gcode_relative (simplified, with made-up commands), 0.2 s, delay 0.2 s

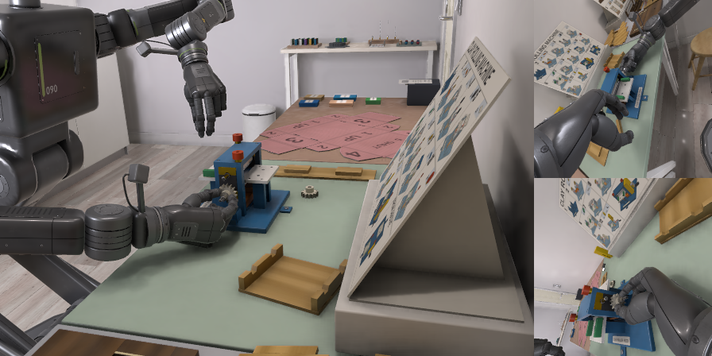R 520 -167 63, 3 100 4, 94 -2 -34, 4, tips 14 34 124, 16 63 126, 6 44 66, -10 40 59, -21 38 55. L 402 35 133, 0 0 -100, -64 77 0, 29, tips 15 -25 124, 23 -69 126, 6 -69 125, -10 -40 66, -21 -39 59. Base. Camera 845 -948 402, -28 90 -34, 96 27 -5

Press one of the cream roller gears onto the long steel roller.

T1 G91 G1 X-0.5 Y3.8 Z0.2 A0.0 B0.0 C0.0 S0.0
T2 G91 G1 X-0.1 Y-0.4 Z0.0 A0.0 B0.0 C0.0 S28.9
